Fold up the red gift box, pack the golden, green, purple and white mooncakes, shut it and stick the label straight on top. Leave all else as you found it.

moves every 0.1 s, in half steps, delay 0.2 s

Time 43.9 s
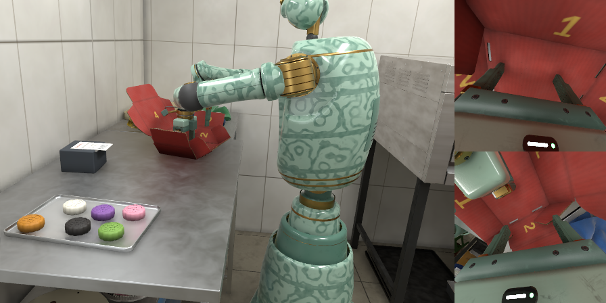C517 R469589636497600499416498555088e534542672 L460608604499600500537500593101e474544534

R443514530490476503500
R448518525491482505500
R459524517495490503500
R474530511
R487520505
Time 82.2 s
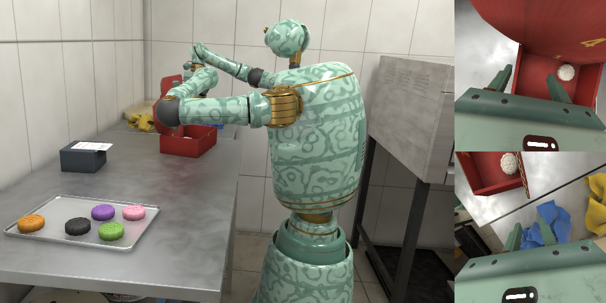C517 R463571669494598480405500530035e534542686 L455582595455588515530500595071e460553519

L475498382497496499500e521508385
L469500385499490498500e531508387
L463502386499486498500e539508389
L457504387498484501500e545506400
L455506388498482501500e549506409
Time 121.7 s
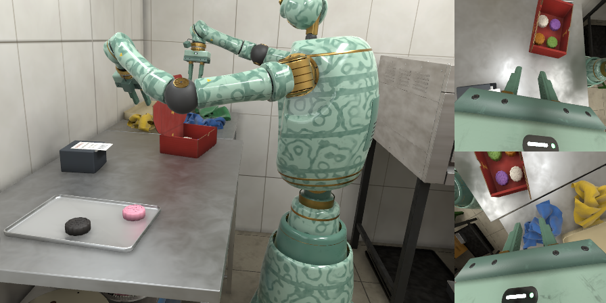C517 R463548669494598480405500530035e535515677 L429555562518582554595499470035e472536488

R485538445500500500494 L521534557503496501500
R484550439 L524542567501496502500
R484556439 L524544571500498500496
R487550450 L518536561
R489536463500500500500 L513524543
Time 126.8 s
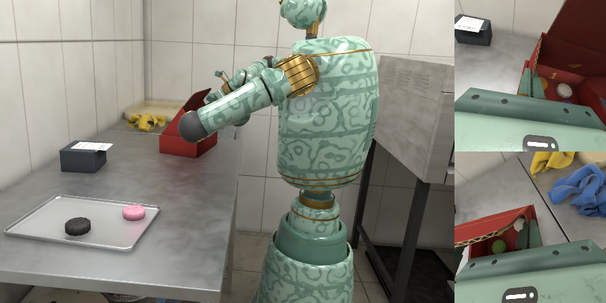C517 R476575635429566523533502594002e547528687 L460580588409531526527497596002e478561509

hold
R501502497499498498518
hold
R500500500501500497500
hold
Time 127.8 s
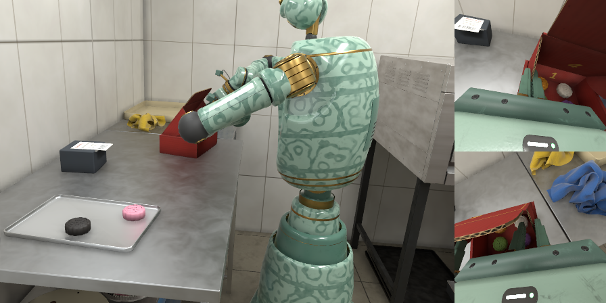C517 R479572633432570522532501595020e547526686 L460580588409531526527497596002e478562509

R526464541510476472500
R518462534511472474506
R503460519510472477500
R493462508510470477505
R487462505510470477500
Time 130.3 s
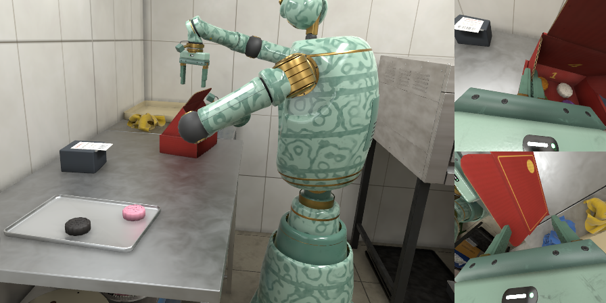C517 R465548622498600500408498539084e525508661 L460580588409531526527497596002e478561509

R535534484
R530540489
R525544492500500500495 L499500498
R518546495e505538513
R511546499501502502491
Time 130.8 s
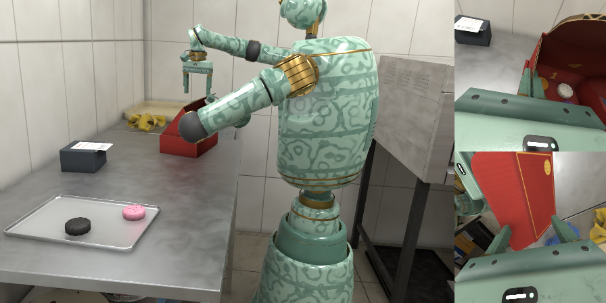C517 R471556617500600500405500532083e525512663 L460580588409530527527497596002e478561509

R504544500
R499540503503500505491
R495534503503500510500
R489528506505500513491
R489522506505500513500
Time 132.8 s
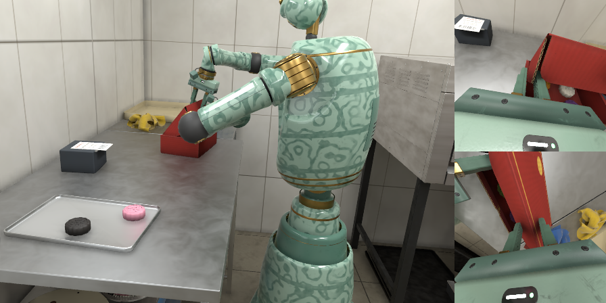C517 R470569618474596510409472530035e529524669 L460581588409532526527498596015e478561508

R500508496497500499508 L564502471496512500500e523534475
L547504464496506497500e525534466
L512500458498502496503
L477498440
R498504501501502502500 L453496427496500500506e481436415
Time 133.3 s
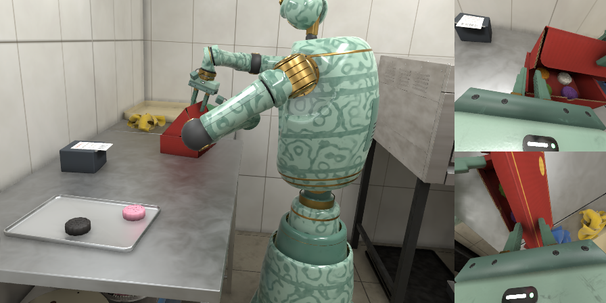C517 R470570617474596509409473530034e528525669 L469581584410532531532500595016e481566504

R500506500502502504500 L434492426488504502500e476410411
R504512500504502512500 L422486433479506504505e481398415
R512520498507502521500 L418482442473508505500
R519528497509500531500 L414480448469512505503
R521534496511500535500 L417480458469512505500
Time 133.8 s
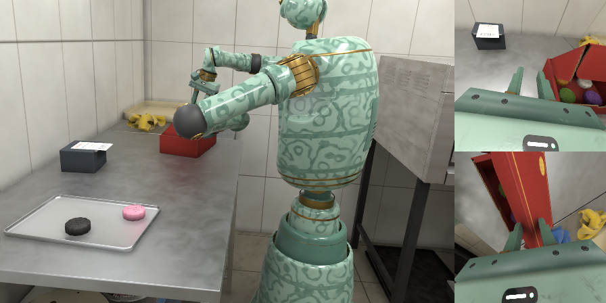C517 R471571617471595510410469530034e529526669 L457579566411534531535508593028e477549484

R518536495512500536500 L422482464468512508500
R516536496512502536500 L427484468469514509500e510448468
R514536497512500536500 L437486474473512509503
R512538496512500536500 L450488481479510507500
R510530497509500529500 L469492489485506506500
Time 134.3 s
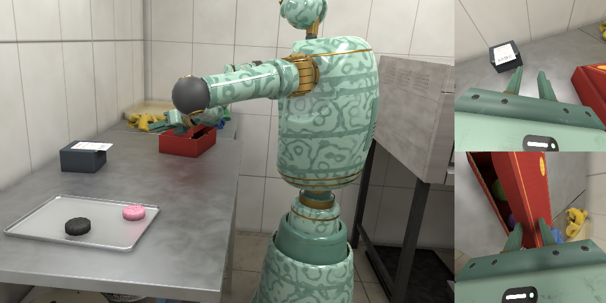C517 R475579616444581519424441526034e532534672 L436575555412537530543535583031e479531470

R506516499504500516500 L486496494
hold
hold
hold
hold
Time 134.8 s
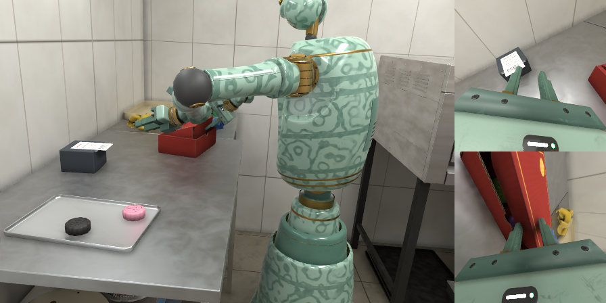C517 R477584615429566524437425521034e534542672 L428573552412536530545546576034e480528467

hold
L501500502
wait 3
R510498497498500492507 L499502498491500500500
R520496494496498484516 L494506497483502502500
R520496494492498475500 L487510493475504504500
R515498494491500469516 L486512490469504505500
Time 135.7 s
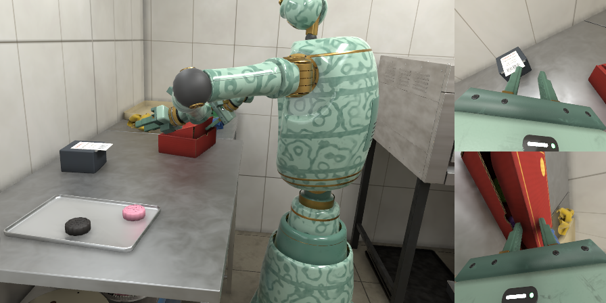C517 R478585615431568523436427522042e534542672 L428574552412537529545548575034e480528468

R517502493488500464500 L483512489463504508500e488488520
R521506493487500462504 L483512489461504507500
R521516493488500464500 L483512489463504506500
R520528494488500464500 L483514489463504506500
R515536494490500467500 L483514489463504506500
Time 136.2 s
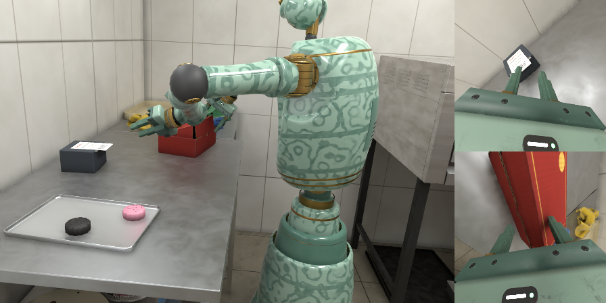C517 R483585613452586516418450527071e533536673 L424577550411540521544569557034e477525472

R512536496491500473500 L483514489461504507500
R505528497494500485500e502522495 L483510489463504508500e488492524
R502520499e503520496 L483512489463504508500
L483510489463504506500
R502504499 L483510489464504505500
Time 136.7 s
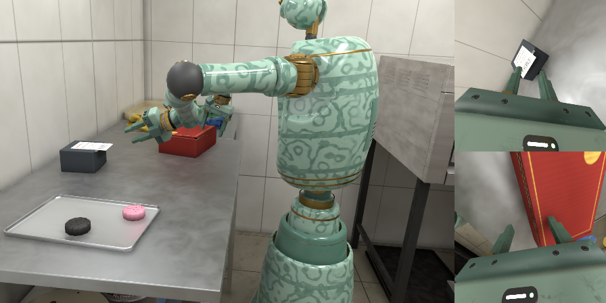C517 R486593612475597508408474530070e533539672 L419580547409540511541587528034e475524477

L486508491471502504500e497514511
L492506493479502504500e500520504
L495504496
L499500498496500502500
hold
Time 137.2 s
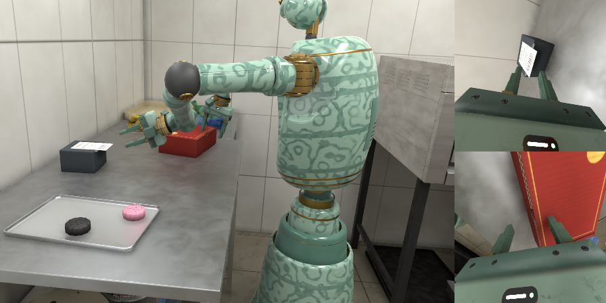C517 R486594612475597508408474530070e533540672 L416583544407537503537593501034e473526481

L502500499500500500500
hold
hold
R502478499 L486506498
R501456502500502500494 L468514499500500500497
R491440518496512500500 L452518498
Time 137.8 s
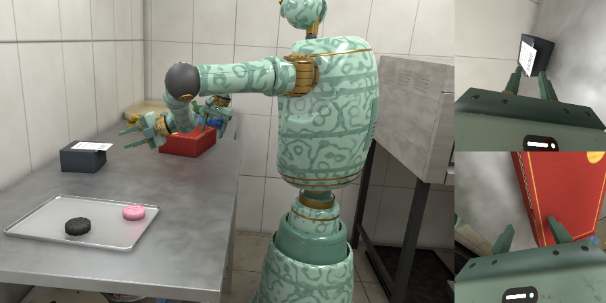C517 R486594612476597508408474530070e533540672 L415583544407537502537593500034e473526481

R482444534490522498493 L444516497
R473462548486530498500 L450508499e493496517
R469480552484536499492 L464502501e494492514
R468490555484538499500 L480498501
R470490554484536499493
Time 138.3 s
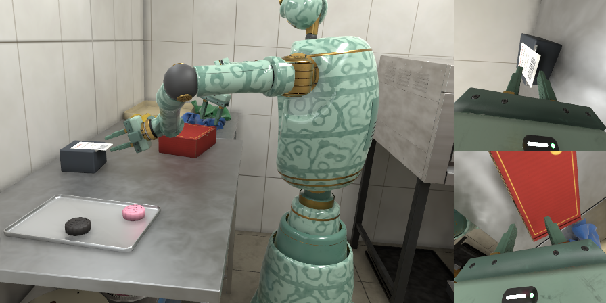C517 R482582620477597504415478547049e535532676 L403587544407537502537593500031e472527485

R470492554485536501500
R468492555485536501493
R469492552484536499500
R469490552482536500492
R469490552483536502500
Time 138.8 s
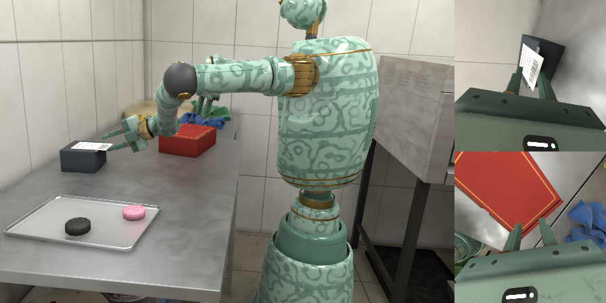C517 R473580634478598498435487575035e540532681 L401587544407537502537593500031e471526486

R471490552485534501497
R475492542488528499500
R480494531491520500500
R490496516496510500500
hold
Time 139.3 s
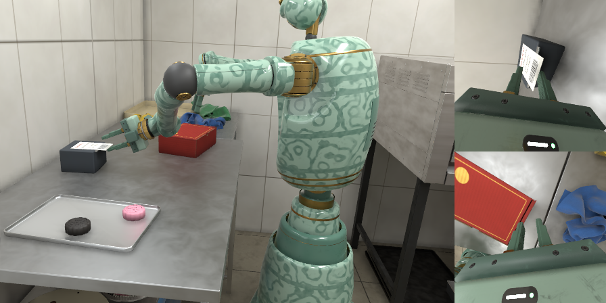C517 R466578646477597491458498591024e543532683 L401587544407537502537593500031e471526486

hold
R502498499501500502500 L501498497500500500469
hold
L500498500
hold
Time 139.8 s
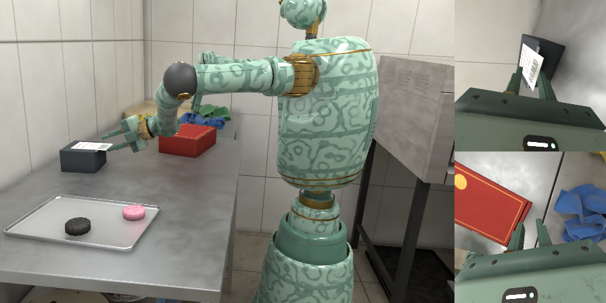C517 R465577648476597490462500593024e543532683 L401587544407537502537593500031e471526486

hold
L502500499
hold
hold
L500488500
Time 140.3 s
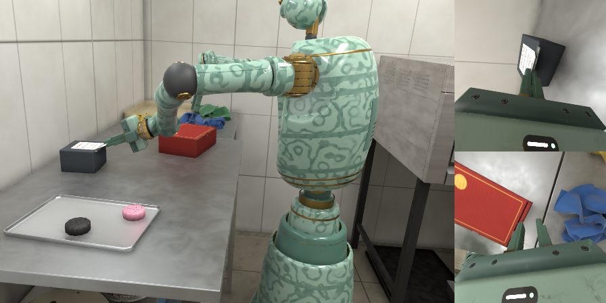C517 R465577648476597490462500593024e543532683 L401587544407537502537593500000e471526486

L497478499
L496470500
L496468500
L497464499
L497460499
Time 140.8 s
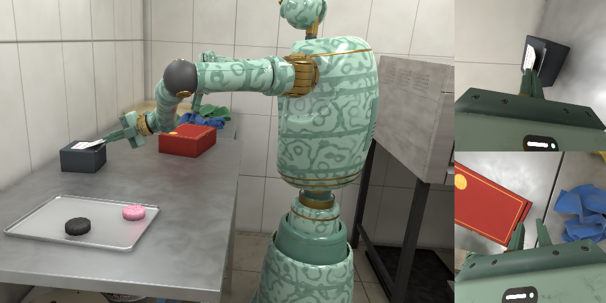C517 R465577648476597490462500593024e543532683 L400583544407537502537593500000e472525485

L500454500
L506450499e505472488
L511452499e505472488
L511460499e506478490
L507476501
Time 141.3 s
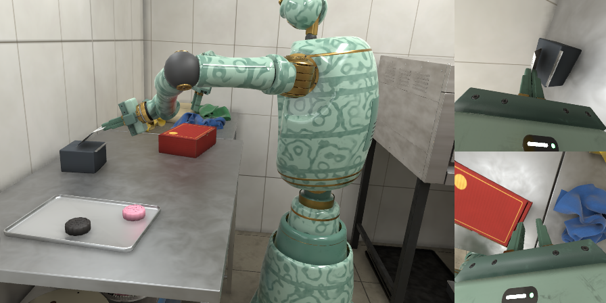C517 R465577648476597490462500593024e543532683 L400572544407537502537593499000e473519482

hold
hold
hold
hold
hold
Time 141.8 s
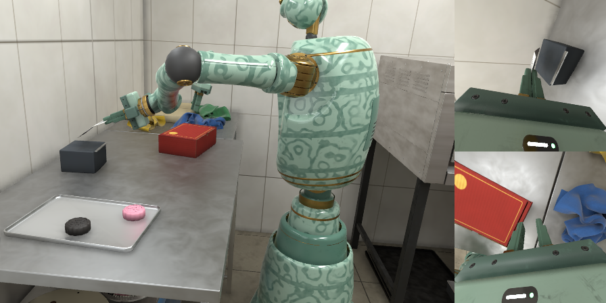C517 R465577648476597490462500593024e543532683 L402568544407537502537593499000e473516480

L502498499
R500500500 L501498497
hold
hold
hold
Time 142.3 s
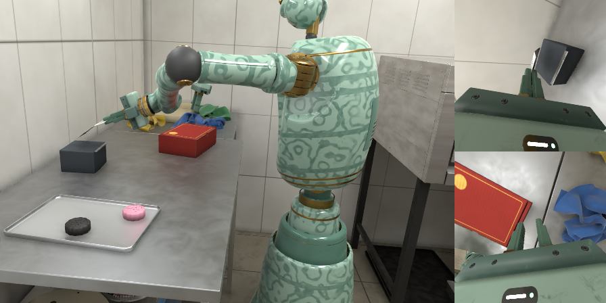C517 R465577648476597490462500593024e543532683 L402568544407537502537593499000e474516480

R497498490 L516498517500504500500
R495498482 L535500536500508500500
R497498486 L557500561500512500500
L571502576500516500500e487502532
L580502584500518500500e485500544
L581502586500518500500e484504551
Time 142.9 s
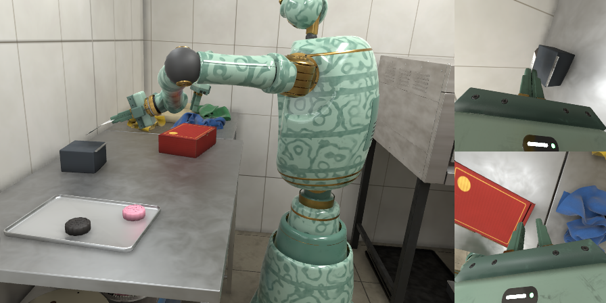C517 R464577646476597490462500593024e542532682 L406568548407537505537593498000e473517482

L581502586500518500500e484510556
L583502585500516500500e485514562
L582502584500514500500e487516570
L582502584501512502500e489518578
L584506583500510500500e493524585
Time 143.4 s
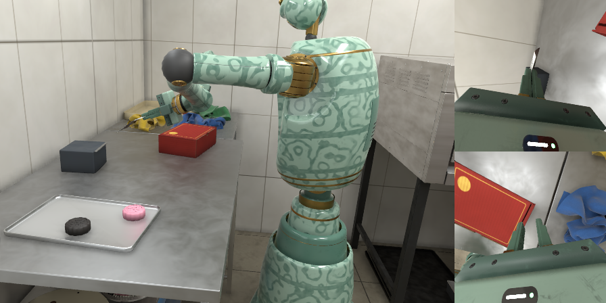C517 R464577646476597490462500593024e542532682 L427569570409537520536593492000e469519495

L583506581500506500500e499528593
L584506578500504500500e505536592
L585506580500504500500e512538597
L583506576e521542597
L582506575e528540596
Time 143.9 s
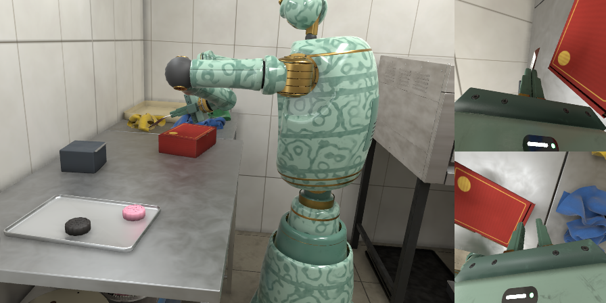C517 R464577646476597490462500593024e542532682 L451570594411537528535593489000e468525518

L567504560e529532577
L547502543e523522553
L525500521e513512529
L508500507
L502500499
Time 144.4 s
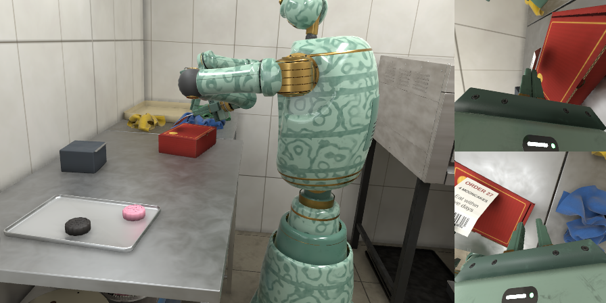C517 R464577646476597490462500593024e542532682 L469571611412537529535593489000e474534540

hold
hold
R496502484 L500512500
R492504463 L499526503
R485504438 L504532500
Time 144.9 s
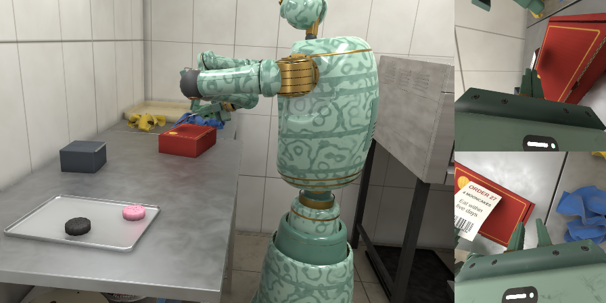C517 R464577646476597490462500593024e542532682 L470572612412537529535593489000e474535541

R481504420 L508530498
R478508410 L512528496
R478512410 L512526496
R481526420 L512526496
R486538435 L511524494
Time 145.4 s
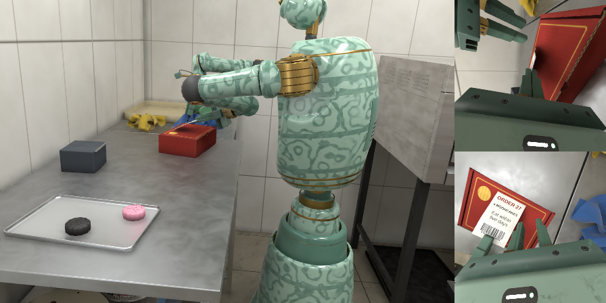C517 R460579630476597490462500593024e533532674 L471579612412537529535593489000e476540542

R494544458 L510524497e505510504
R497538481 L508522498e505504504
R500530496 Le504502503
R501522497
L502500499
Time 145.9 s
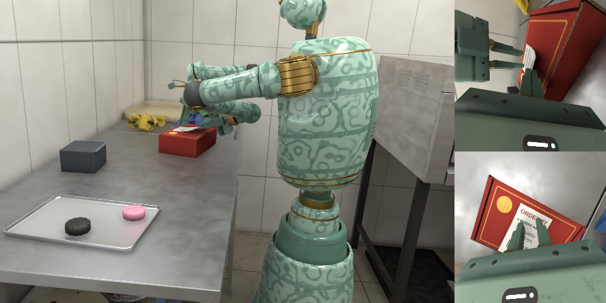C517 R456588616476597490463500593024e527537664 L474586611412537529535593489000e477543543

R502506499
hold
hold
L502498499501500502512
hold
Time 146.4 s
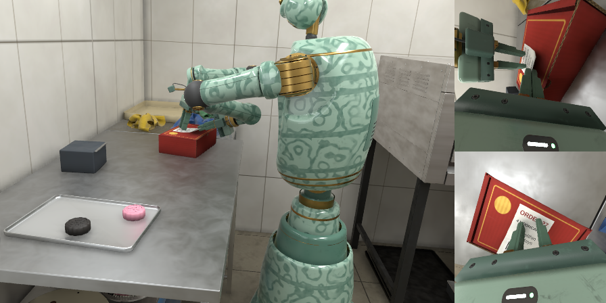C517 R456590615476597490463500593024e527538664 L474587611412537529535593489000e477543543

hold
hold
L505494493
L513486482
L507484458498500496500
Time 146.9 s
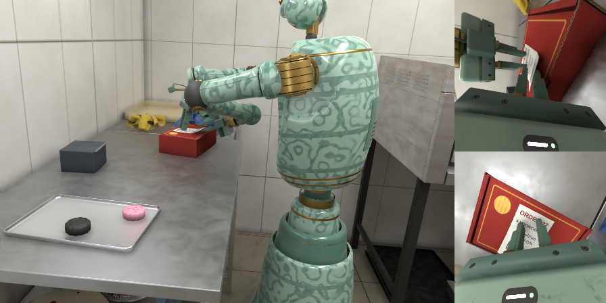C517 R457591615476597490462500593024e527538664 L474586611411536529535593489012e478544543

L489486431497500495500
L473486410498500492505e464472417
L464484401497500490500e462452405
R502492499 L453478405495498487523e466434396
R504472498 L441468413493498481500e476418389
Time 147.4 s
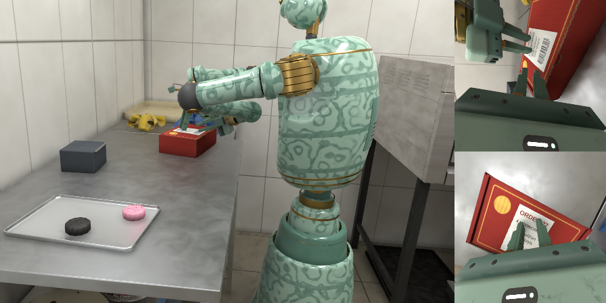C517 R457591615476597490462500593024e527538664 L474583600413539529537592488013e473543531

R517460493500500500518 L433460424491498478529e486410383
R541466488 L430454431492500475500
R557486484500500500508 L430452435492500475528
R559504483 L431450437494500476500
R544518486499500498500 L439456444495500478513
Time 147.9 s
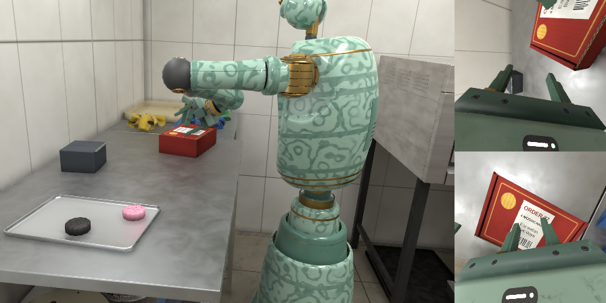C517 R460585614476597490462500593042e528535666 L457575576421556526553583482069e468523501

R523526492496500497500 L455468458495500482500
R508528498 L471480475496500488500
R504526500e505526497 L487490489
R502518499503500501500
R502508499511502503500 L502500499
